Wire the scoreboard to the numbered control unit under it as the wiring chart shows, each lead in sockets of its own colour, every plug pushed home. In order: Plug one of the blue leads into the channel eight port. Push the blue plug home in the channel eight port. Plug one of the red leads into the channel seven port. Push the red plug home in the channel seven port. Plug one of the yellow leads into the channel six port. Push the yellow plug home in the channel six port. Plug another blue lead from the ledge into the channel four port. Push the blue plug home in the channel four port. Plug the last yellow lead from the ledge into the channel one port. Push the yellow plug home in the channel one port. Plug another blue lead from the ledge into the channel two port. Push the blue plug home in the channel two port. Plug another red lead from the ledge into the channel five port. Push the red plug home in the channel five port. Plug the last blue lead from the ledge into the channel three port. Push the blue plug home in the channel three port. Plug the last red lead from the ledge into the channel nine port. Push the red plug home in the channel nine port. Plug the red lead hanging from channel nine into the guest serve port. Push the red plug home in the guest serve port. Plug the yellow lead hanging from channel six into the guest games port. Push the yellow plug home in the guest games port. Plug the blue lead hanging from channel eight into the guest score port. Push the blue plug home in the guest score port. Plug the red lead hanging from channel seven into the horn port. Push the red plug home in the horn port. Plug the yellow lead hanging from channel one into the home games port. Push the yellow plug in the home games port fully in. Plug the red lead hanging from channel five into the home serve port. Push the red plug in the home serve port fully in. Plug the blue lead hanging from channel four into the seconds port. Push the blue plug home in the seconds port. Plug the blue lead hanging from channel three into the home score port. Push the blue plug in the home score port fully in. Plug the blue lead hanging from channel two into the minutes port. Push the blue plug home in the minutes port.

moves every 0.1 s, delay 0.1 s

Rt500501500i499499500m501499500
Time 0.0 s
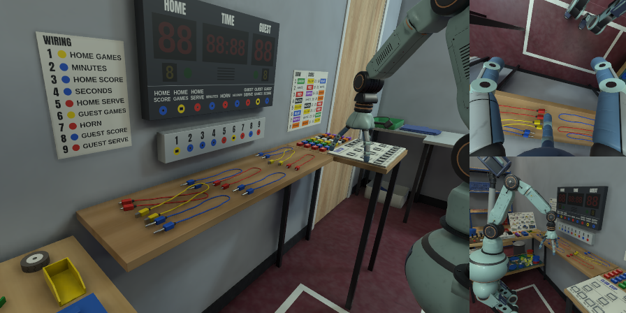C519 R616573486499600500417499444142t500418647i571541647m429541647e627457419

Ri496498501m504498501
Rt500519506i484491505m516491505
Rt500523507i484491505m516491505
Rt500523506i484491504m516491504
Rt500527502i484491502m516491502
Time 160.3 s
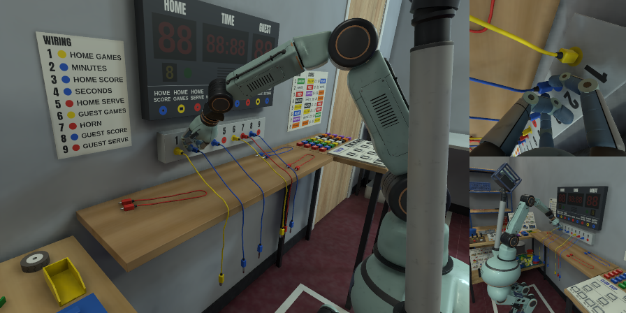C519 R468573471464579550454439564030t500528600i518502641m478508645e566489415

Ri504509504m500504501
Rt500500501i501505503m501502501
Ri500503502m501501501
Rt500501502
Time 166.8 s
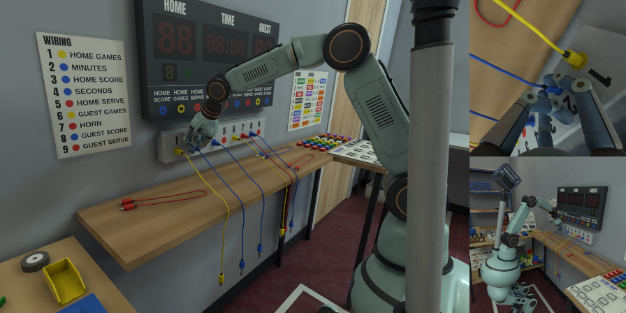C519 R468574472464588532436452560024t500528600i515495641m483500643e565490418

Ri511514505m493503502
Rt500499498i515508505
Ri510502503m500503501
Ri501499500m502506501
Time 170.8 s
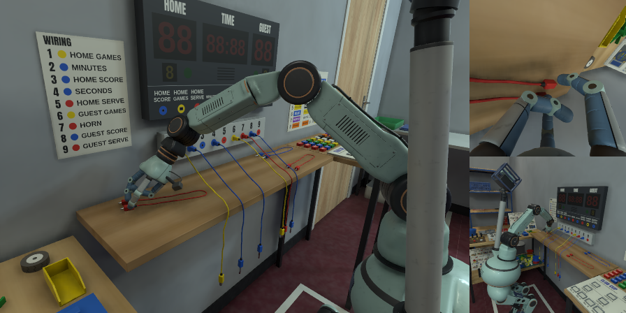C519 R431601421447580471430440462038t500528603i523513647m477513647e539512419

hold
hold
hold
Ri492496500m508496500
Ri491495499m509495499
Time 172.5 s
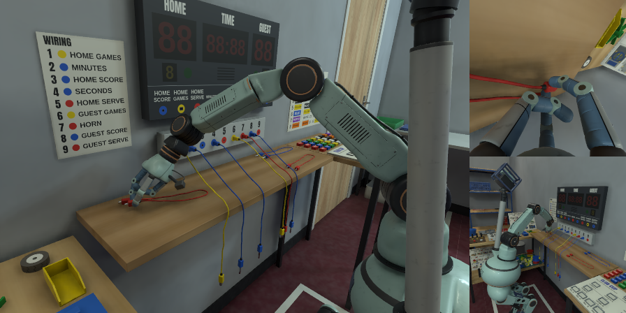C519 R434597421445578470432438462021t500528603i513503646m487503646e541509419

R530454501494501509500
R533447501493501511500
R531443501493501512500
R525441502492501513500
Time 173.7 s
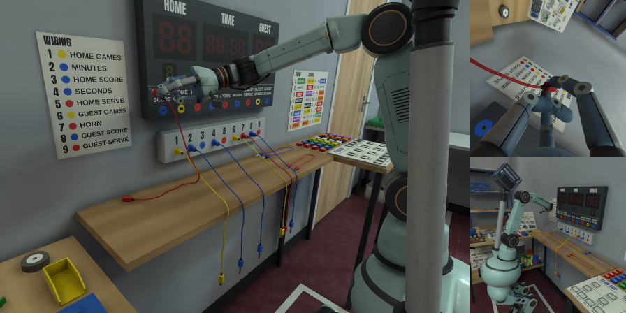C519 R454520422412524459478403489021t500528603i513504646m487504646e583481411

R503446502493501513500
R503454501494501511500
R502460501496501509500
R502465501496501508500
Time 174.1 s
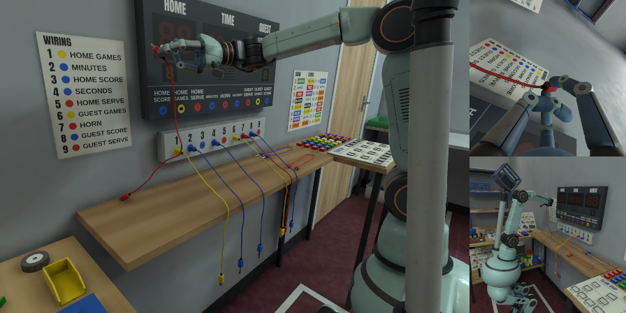C519 R455497423409505459495400498021t500528603i513504646m487504646e587480409

R502470501496501507500
R502473500497501506500
R503473499498501506500
R506476496498502504500
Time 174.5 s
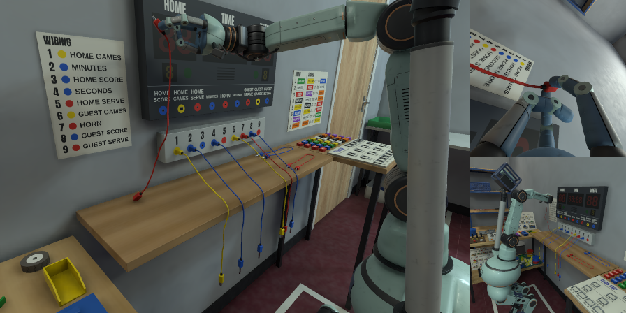C519 R456483423408495460505400502021t500528603i513504646m487504646e589479408

R510480493499504502500
R514484488500505500500
R518488485501506498500
R522491483502508496500
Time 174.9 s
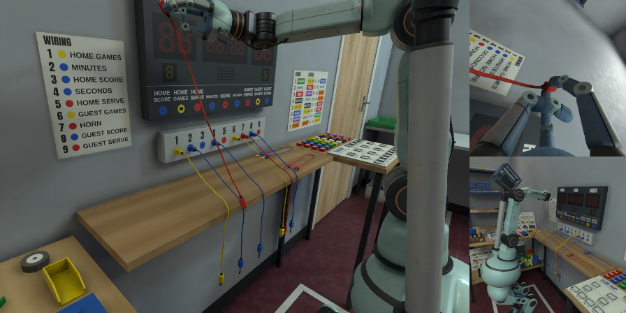C519 R460475419406492466507400503021t500528603i513504646m487504646e596477404

R525493483502508494500
R528494485502508494500
R530495488501508494500
R532496492501508493500
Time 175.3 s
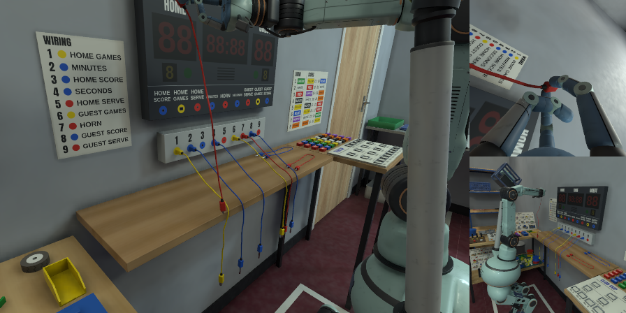C519 R471473412403501477500400500021t500528603i513504646m487504646e612476399

R534497495502508493500
R538498498501508493500
R540499502501509493500
R541500508501509493500
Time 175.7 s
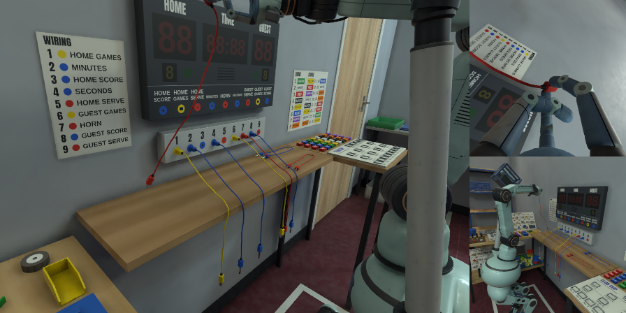C519 R487472410401510489490401499021t500528603i513504646m487504646e630478396

R541502514500509493500
R540507521500511492500
R539513527500513492500
R538521535499517492500
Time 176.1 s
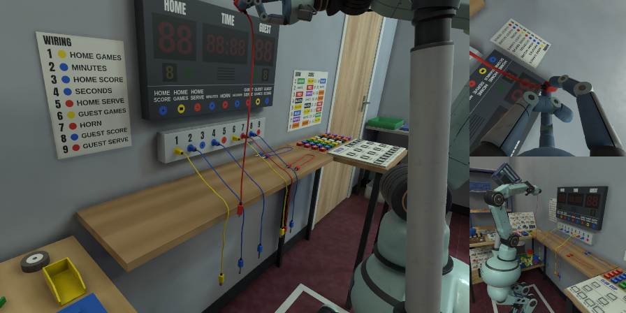C519 R505473417402519504481402501021t500528603i513504646m487504646e645483391

R535529539498520491500
R534536543498523490500
R533541545497526490500
R532543544496527490500
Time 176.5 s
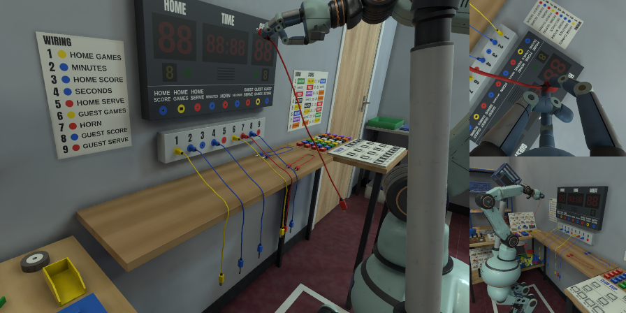C519 R521487434410531531471405511021t500528603i513504646m487504646e652488378

R530542542495527490500
R528543539494528491500
R526542536494528492500
R524538533494528493500
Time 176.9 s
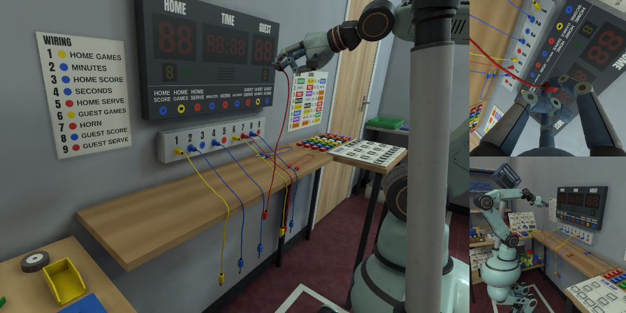C519 R534505450432545558467411531021t500528603i513504646m487504646e654489377

R521532528493528493500
R518524523492528494500
R516518519492527495500
R511516515491525495500
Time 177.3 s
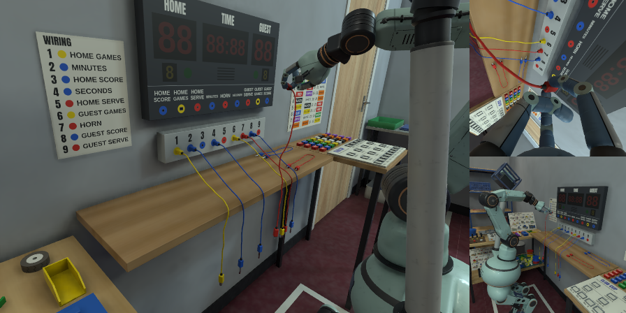C519 R544518461463556574476417551021t500528603i513504646m487504646e650486384

R505517512491520496500
R497523511492513496500
R488530511493504496500
R479539513494494497500
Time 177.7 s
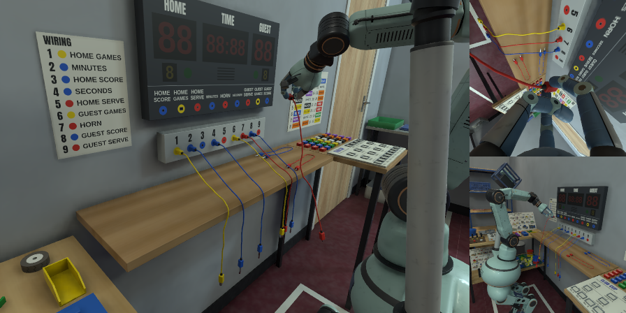C519 R545526467484567573486426565021t500528603i513504646m487504646e637480388

R473546515494486497500
R471546516494482497500
R471543517494480497500
R473537517494480498500
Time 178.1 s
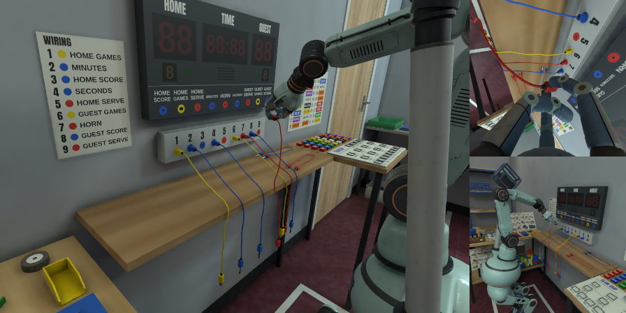C519 R534545473474574562470433568021t500528603i513504646m487504646e623477388

R476532517495481498500
R480527515496483498500
R482524515497484498500
R481522516497485498500
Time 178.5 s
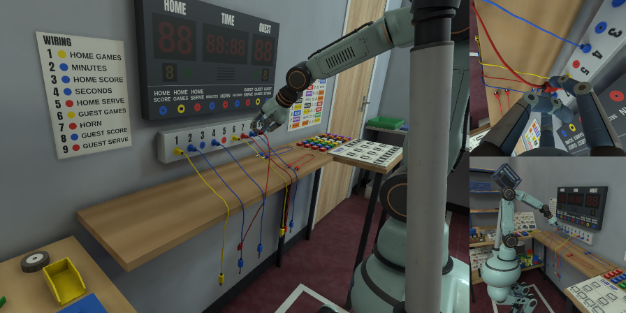C519 R524559480462579548451439562021t500528603i513504646m487504646e608476393

R480520518498488498500
R478520520498490498500
R475519522498493499500
R473516524499496500500
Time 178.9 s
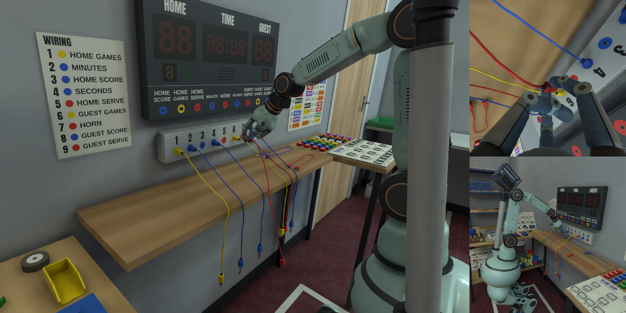C519 R515567488458582539439443555021t500528603i513504646m487504646e596477404

R472514524
R475511521
R482508515
R488504510
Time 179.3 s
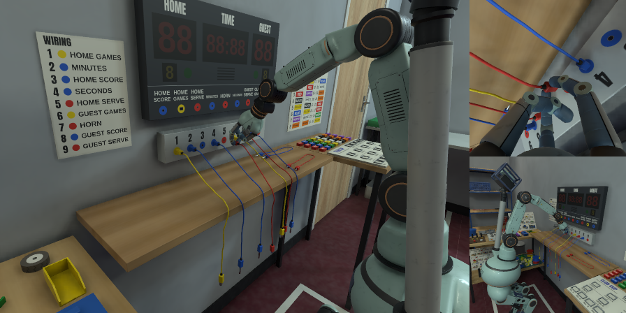C519 R504573498457582537438443554021t500528603i513504646m487504646e584482416

R493502506
R497501503
hold
hold
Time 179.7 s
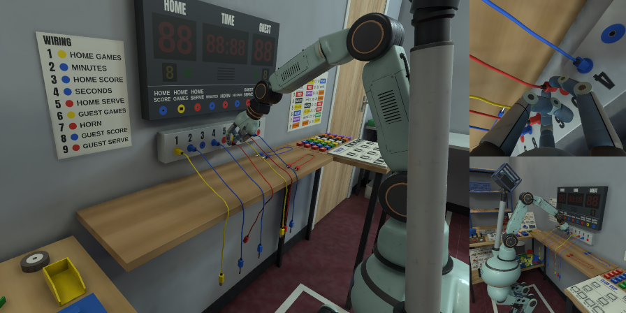C519 R502574500457582537438443554021t500528603i513504646m487504646e581484419

hold
hold
hold
hold
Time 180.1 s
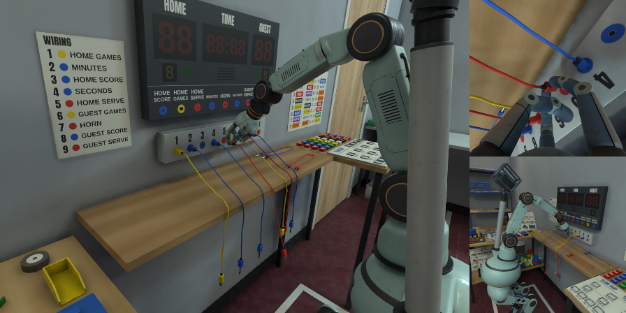C519 R502574500457582537438443554021t500528603i513504646m487504646e581484419

hold
R500500500500499500500
hold
hold
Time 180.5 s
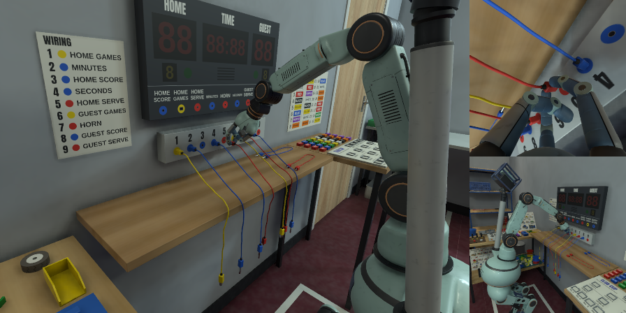C519 R502574500456582537438443553021t500528603i513504646m487504646e581484419

hold
hold
hold
hold
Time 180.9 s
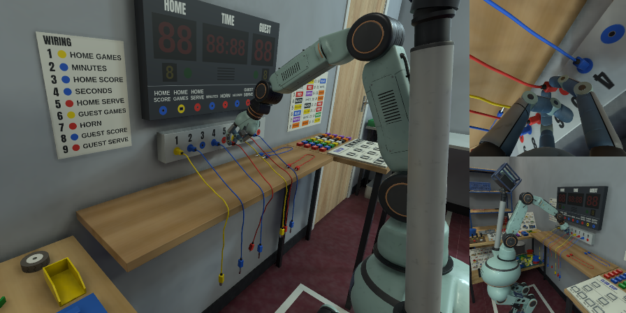C519 R502574500456582537438443553021t500528603i513504646m487504646e581484419

R496499503502502501500
R492498505503504503500
R493498505
R496499503
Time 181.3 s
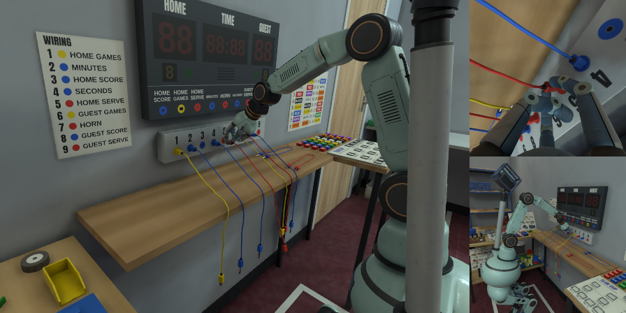C519 R500574502456580541441440554021t500528603i513504646m487504646e581484420

R497499503
R496500503
R496501503
R497500502
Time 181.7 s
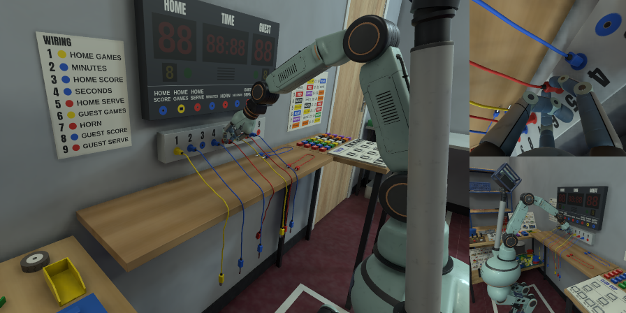C519 R498573503456580541441440554021t500528603i513503646m487504646e580485421

R498500502
hold
R499500501
hold
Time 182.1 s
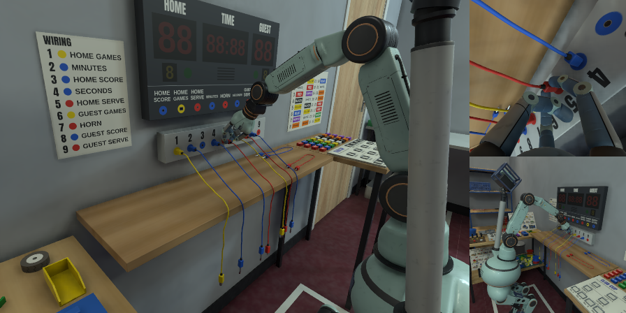C519 R498573503456580541441440554021t500528603i513503646m487503645e579485421

hold
hold
hold
hold
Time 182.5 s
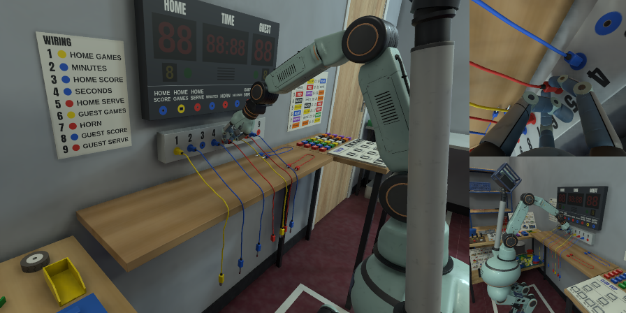C519 R498573503456580541441440554021t500528603i513503646m487503645e579485421

hold
hold
hold
hold
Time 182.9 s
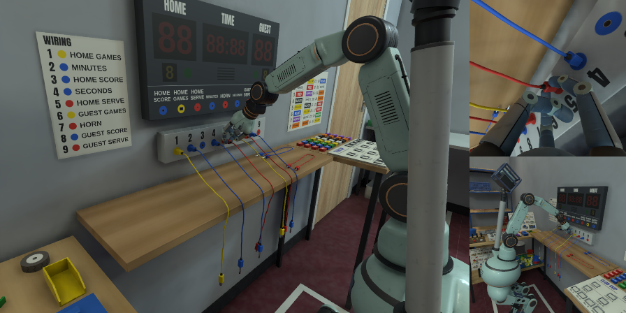C519 R498573503456580541441440554021t500528603i513503646m487503645e579485421

hold
hold
hold
R496499503
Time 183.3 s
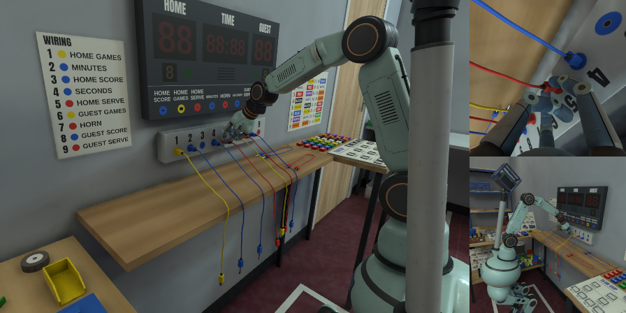C519 R498573503456580541441440554021t500528603i513503646m487503645e579485421

R494498505
R495498504
R497499503
hold
